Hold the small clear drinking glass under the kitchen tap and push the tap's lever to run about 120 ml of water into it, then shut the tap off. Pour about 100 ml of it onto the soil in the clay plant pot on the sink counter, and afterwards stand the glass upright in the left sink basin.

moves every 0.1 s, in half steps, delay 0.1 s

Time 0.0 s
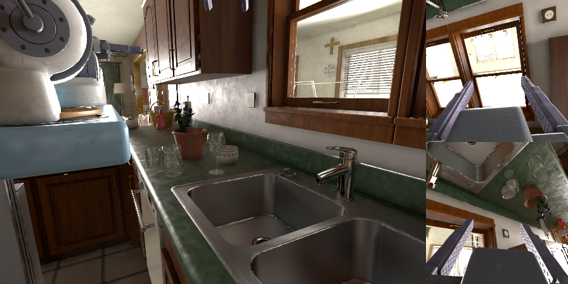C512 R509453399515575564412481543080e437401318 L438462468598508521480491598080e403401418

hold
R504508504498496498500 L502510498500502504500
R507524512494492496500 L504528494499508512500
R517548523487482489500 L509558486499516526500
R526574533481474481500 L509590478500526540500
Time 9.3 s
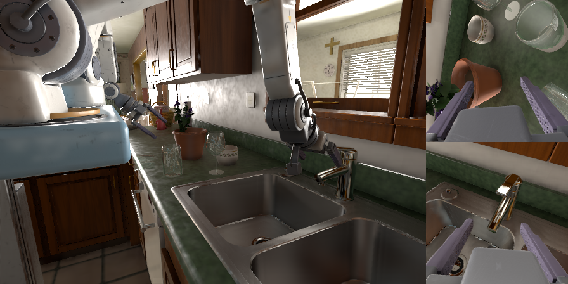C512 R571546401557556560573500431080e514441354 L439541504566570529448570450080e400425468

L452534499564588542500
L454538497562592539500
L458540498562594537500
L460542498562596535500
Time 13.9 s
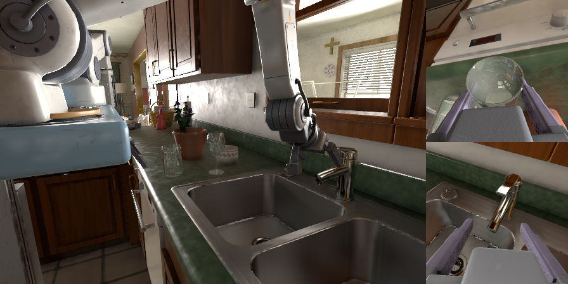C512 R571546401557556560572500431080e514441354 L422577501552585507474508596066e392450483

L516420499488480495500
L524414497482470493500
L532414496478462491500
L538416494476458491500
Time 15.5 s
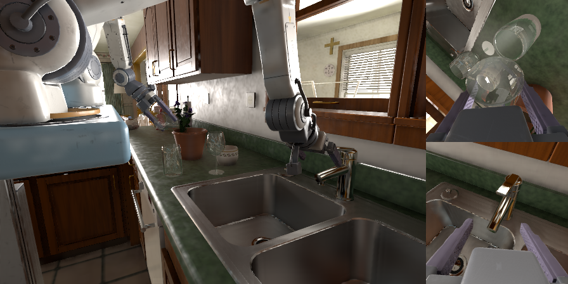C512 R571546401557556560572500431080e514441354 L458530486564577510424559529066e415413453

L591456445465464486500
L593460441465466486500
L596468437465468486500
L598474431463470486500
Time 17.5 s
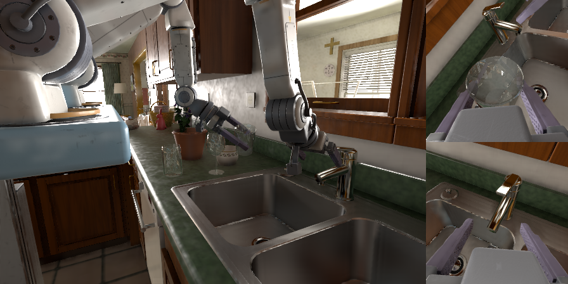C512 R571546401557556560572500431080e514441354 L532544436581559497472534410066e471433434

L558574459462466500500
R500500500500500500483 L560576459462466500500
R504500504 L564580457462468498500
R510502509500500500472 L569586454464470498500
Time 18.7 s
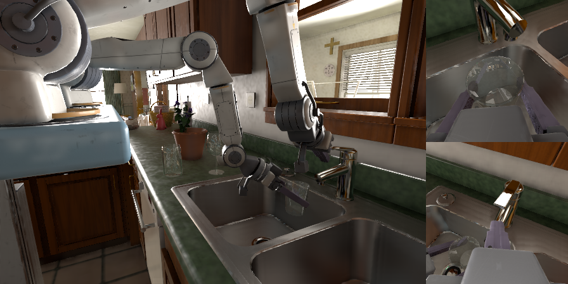C512 R579547408557556560572501431000e515445357 L569583413581558501502500400066e492477411

R523500523 L562510467
R519500519 L543506476
L525502485
hold
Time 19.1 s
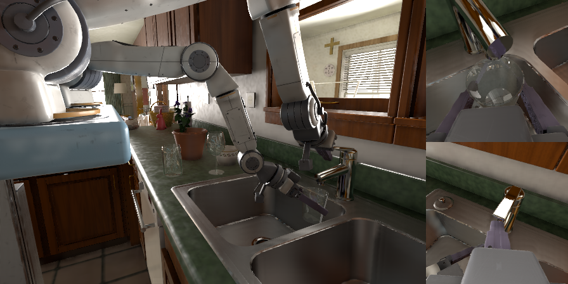C512 R582548411557556560572500431000e515447358 L578584408582558501501500400066e492482408

R502498502
hold
hold
R500492500
R500484500
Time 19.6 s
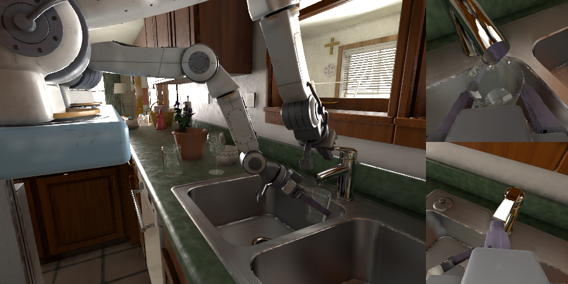C512 R582547412557556560572500431000e515446358 L579584408581558501501500400066e492482408

R500476500
R500470500
R500472500
R500472500
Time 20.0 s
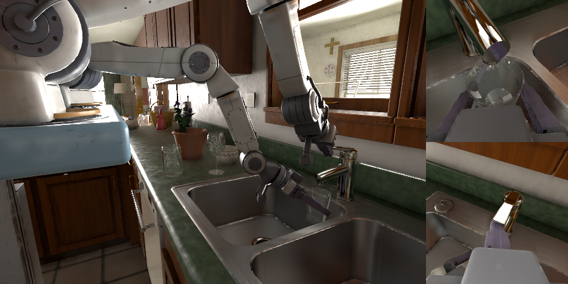C512 R582544412557556560572501431000e514443358 L579584408581558501501500400066e492482408

R500478500
hold
hold
hold
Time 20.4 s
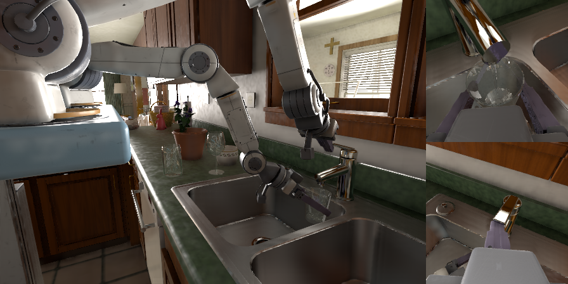C512 R582541412557556560572501431000e513442357 L579584408581558501501500400066e492482408

hold
hold
hold
R492498494
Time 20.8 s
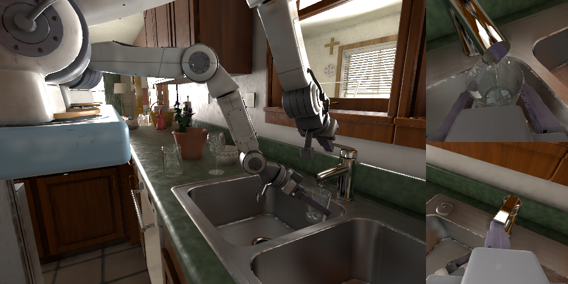C512 R582541412557556560572501431000e513442357 L579584408581558501501500400066e492482408

R487498487
R475494475
R468488466
R479462475498500500500
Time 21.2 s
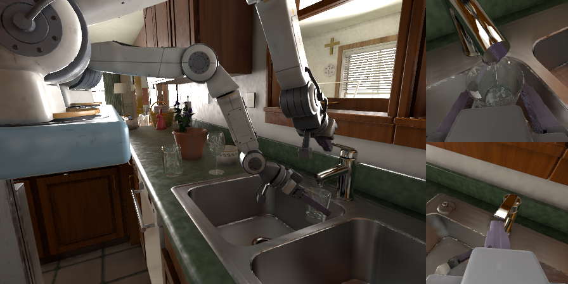C512 R579540409557556560572500431000e512439356 L579584408581558501501500400066e492482408

R496438494
R521444515
R538464530
R540486530
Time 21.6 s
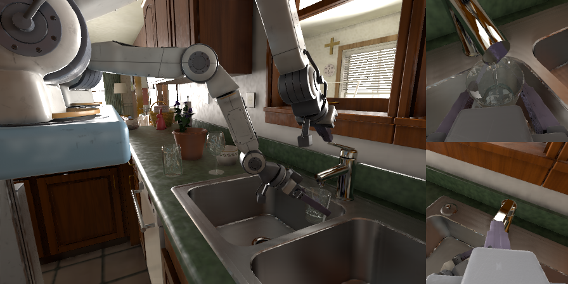C512 R581532409557556560572500431000e509434354 L579584408581558501501500400066e492482408

R531496524
R517498513
hold
hold
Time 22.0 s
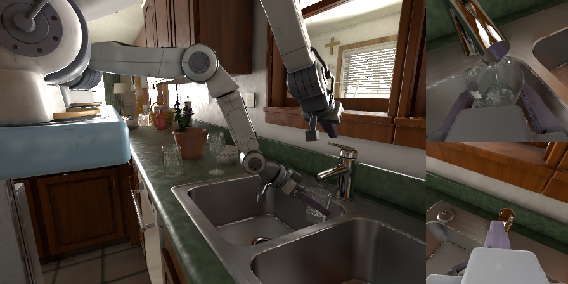C512 R585531412557556560572500431000e510436355 L579584408581558501501500400066e492482408

hold
hold
hold
hold
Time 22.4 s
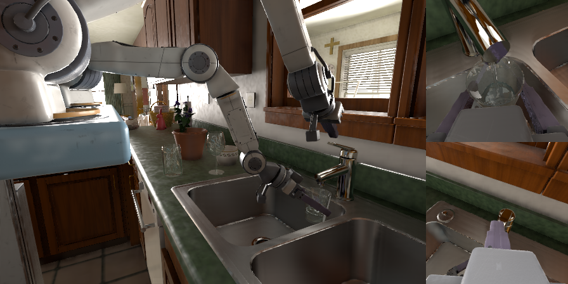C512 R585531412557556560572500431000e510436355 L579584408581558501501500400066e492482408

hold
hold
hold
hold
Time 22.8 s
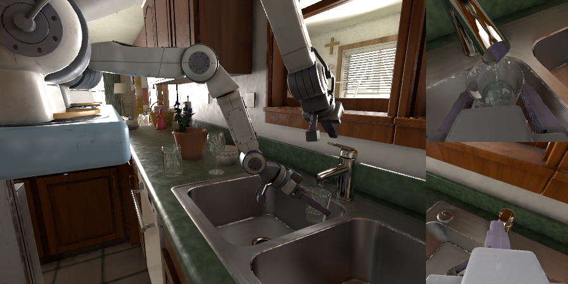C512 R585532412557556560572500431000e510436355 L579584408581558501501500400066e492482408

hold
hold
hold
hold
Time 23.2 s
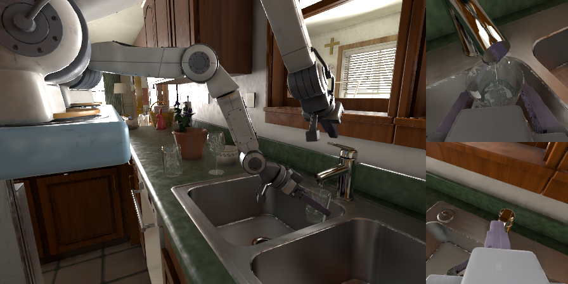C512 R585532412557556560572500431000e510436355 L579584408581558501501500400066e492482408

hold
hold
hold
hold
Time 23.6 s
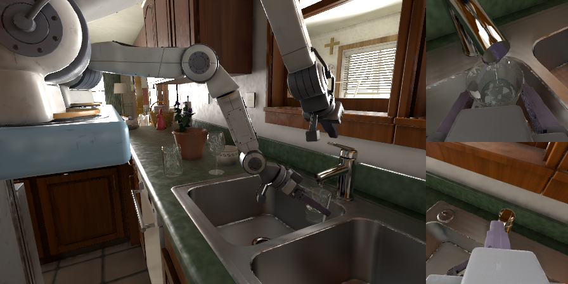C512 R585531412557556560572500431000e510436355 L579584408581558501501500400066e492482408

hold
hold
hold
hold
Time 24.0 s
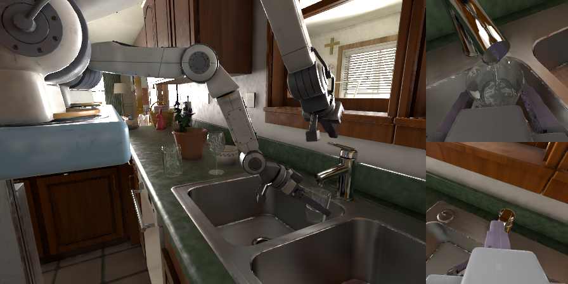C512 R585531412557556560572500431000e510436355 L579584408581558501501500400066e492482408

hold
hold
hold
hold
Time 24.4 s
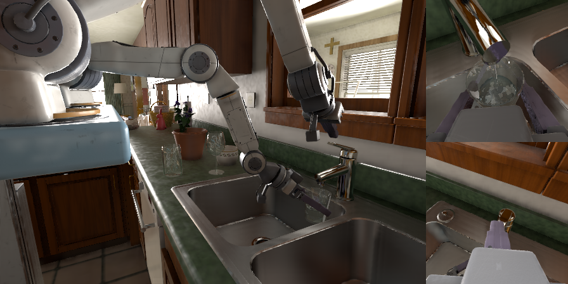C512 R585531412557556560572500431000e510436355 L579584408581558501501500400066e492482408

hold
hold
hold
hold
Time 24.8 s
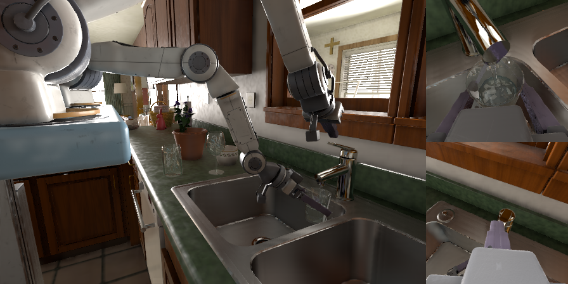C512 R585531412557556560572500431000e510436355 L579584408581558501501500400066e492482408

hold
hold
hold
hold
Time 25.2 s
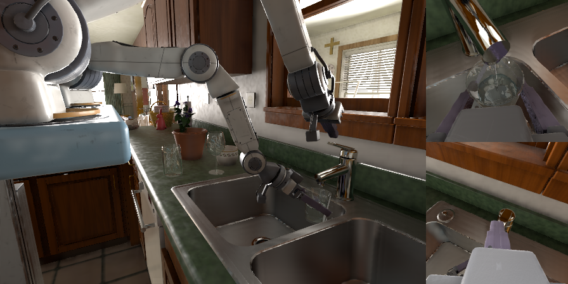C512 R585531412557556560572500431000e510436355 L579584408581558501501500400066e492482408

hold
hold
hold
hold
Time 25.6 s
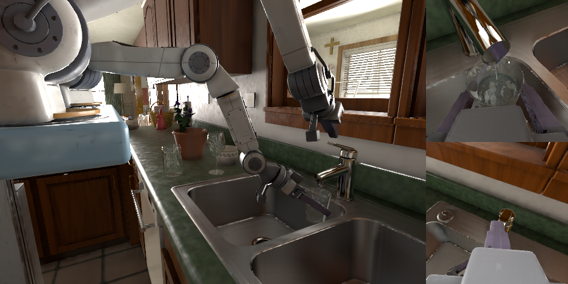C512 R585531412557556560572500431000e510436355 L579584408581558501501500400066e492482408

hold
hold
hold
hold
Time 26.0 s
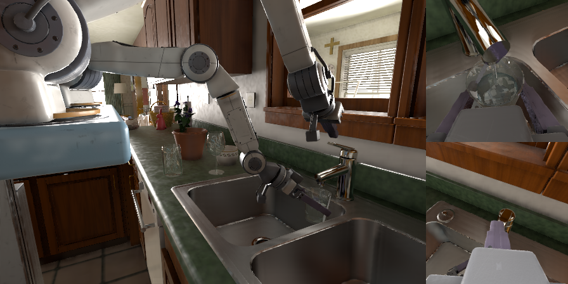C512 R585531412557556560572500431000e510436355 L579584408581558501501500400066e492482408

R500506500
R500512500
R500522500
R500526500
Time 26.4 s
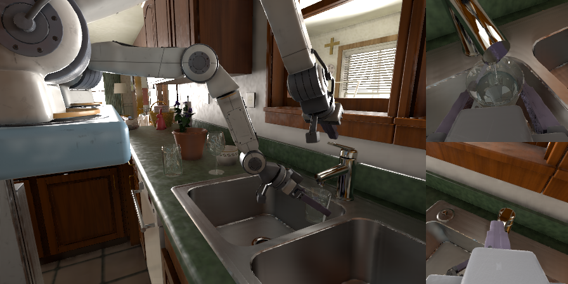C512 R585533412557556560572500431000e511437356 L579584408581558501501500400066e492482408

R500530500
R500532500
R498530500
R500528500
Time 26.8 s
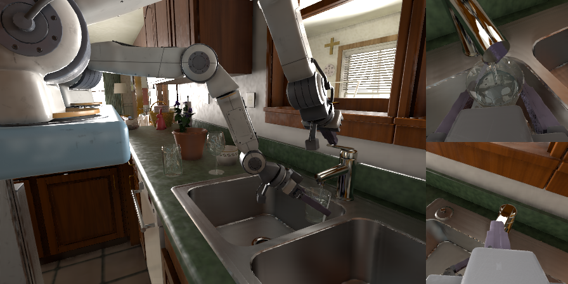C512 R585537412557556560572500431000e512440357 L579584408581558501501500400066e492482408

hold
hold
hold
R498508498 L492498506
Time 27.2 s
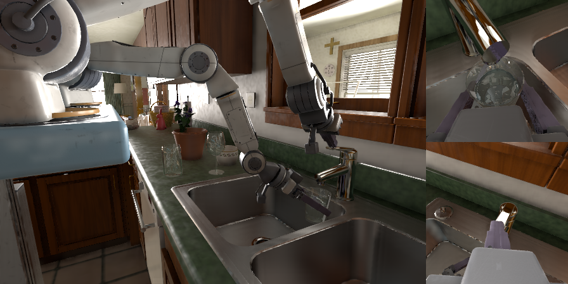C512 R585538412557555561573500431000e513441357 L578584408582558501501500400066e492483408

R496500494498500502510 L481496511
R489482485498500502507 L461490522
R479464475498500502526 L442482531
R470452458 L425468548500498500500
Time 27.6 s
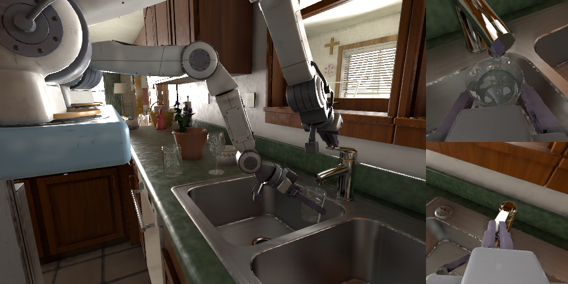C512 R583536411557556560573500431025e511438355 L573583411582558501501500400066e492479410

R465452442500500500529 L416452564500494500500
R460460432 L426432578500488500500
R458464428500500500520 L439412587500484500500
R460468432 L453400594500480500500
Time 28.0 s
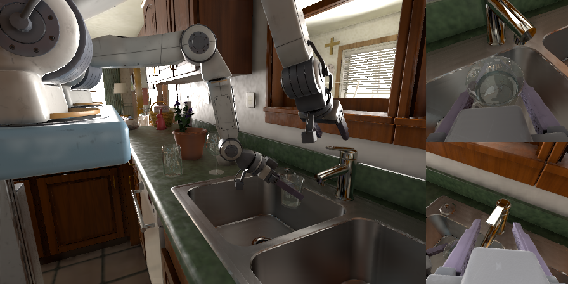C512 R577529400557556560572500431074e507429349 L561574422581558505506500400066e490466417

R463474438500500500506 L461394596500480500500
R471480452 L465394598500478500500
R480486465 L465394598500478500500
L465394598500478500500
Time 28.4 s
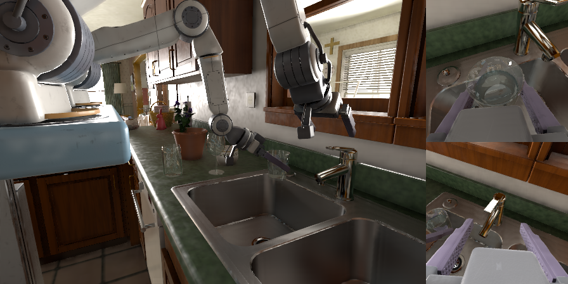C512 R572525392557556560572500431080e504424343 L555556438580558515518500402066e484449425

L463396598500478500500
L460400600500478500500
L456404604500476500500
L452408608500476500500
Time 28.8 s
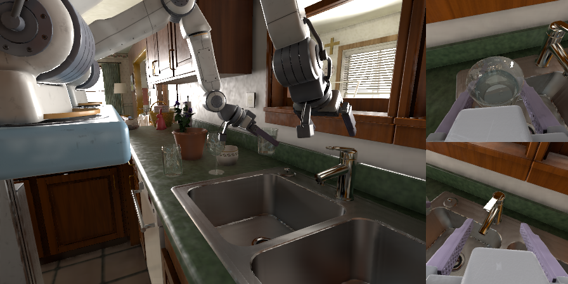C512 R572525391557556560572500431080e504424342 L548540454578558524530500405066e473435430

L448414609500474500500
L442422613500474500500
L438430615500474500500
L431440618500472500500
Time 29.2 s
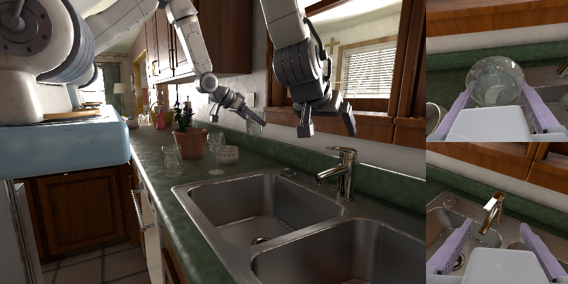C512 R572525391557556560572500431080e504424342 L539527473573558535543500410066e462424435

L427450620500472500500
L421462620500470500500
L415472620496468498500
L411484619492464498500
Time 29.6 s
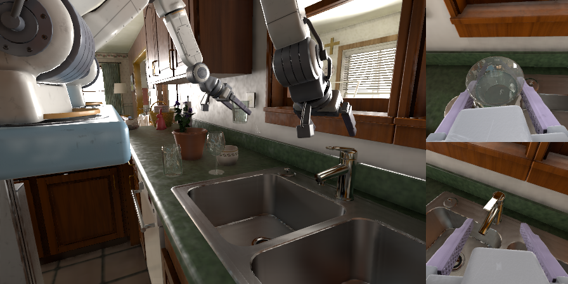C512 R572525391557556560572500431080e504424343 L527520492567559546558499418066e453420441

L411494617488460495500
L414504609484458493500
L417514598480456491500
L421522586477458489500
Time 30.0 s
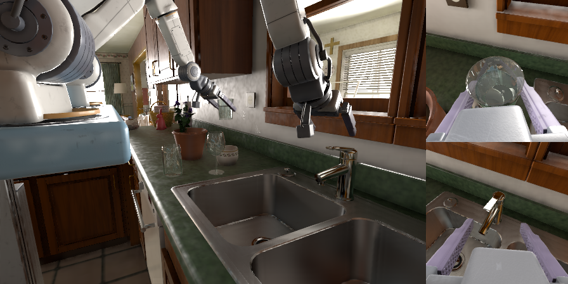C512 R572525391557556560572500431080e504424343 L513520510557561555574490434066e448420447

L428530576475458489500
L432532568475458489500
L438532563475458487500
L443528557475458485500
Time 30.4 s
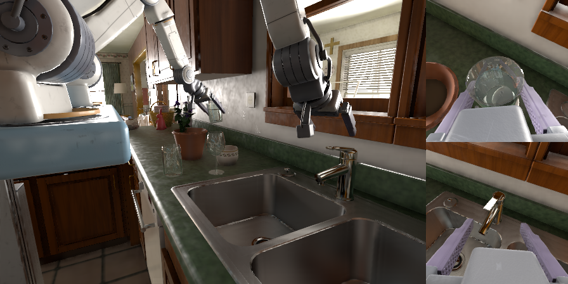C512 R572525391557556560572500431080e504424343 L501525522548566559587477456066e445422453

L449526555477458483500
L455524552477460483500
L459520548479460481500
L466518542479460481500
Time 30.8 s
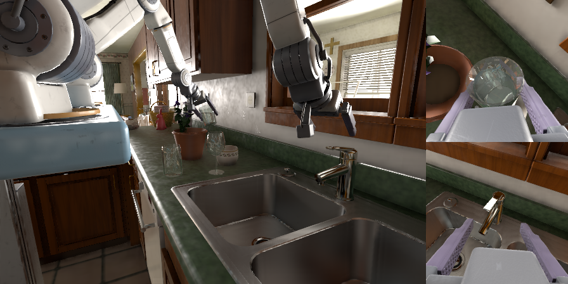C512 R572525391557556560572500431080e504424343 L493530531541569560591463480066e444425458

L468514540481458479500
L474514539483460479500
L476512535483462479500
L480510529485466479500
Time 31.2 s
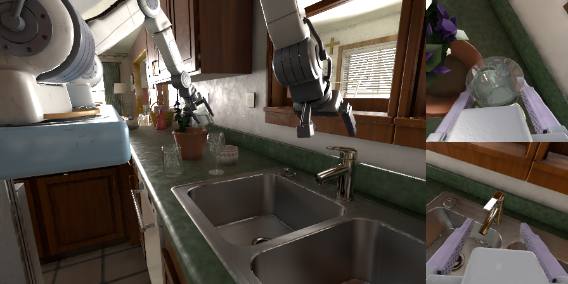C512 R572525391557556560572500431080e504424343 L489532538535571561588452505066e443428462

L487510521487472479500
L493510514489480479500
L498510508491486481500
L500510504491488481500
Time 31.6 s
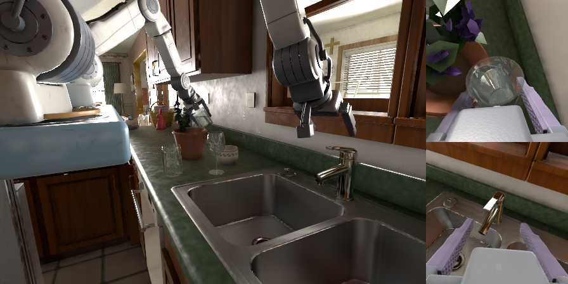C512 R572525391557556560572500431080e504424343 L487534540535571561580443520066e442430464

L502510504493490484500
L504510502493490484500
L504508502495492484500
L502506502495492486500
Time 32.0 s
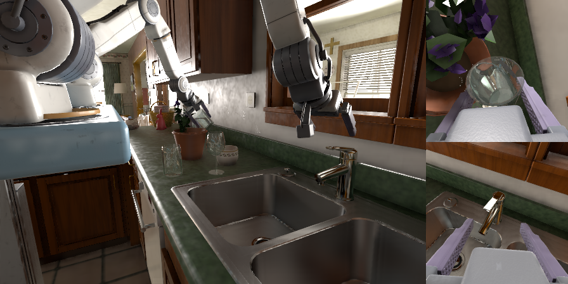C512 R572525391557556560572500431080e504424343 L488536541538570560573437527066e442432466

L502504502495492486500
L500502504495492486500
L500500504495492486500
L500498504495492486500
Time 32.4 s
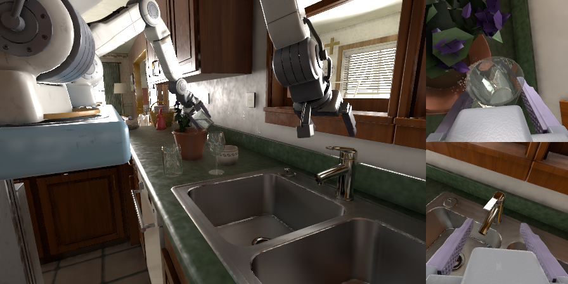C512 R572525391557556560572500431080e504424343 L488537542541569560566432532066e441433467

L502498502495492486500
L502496502497492486500
L502496502497492484500
L500496502497494484500
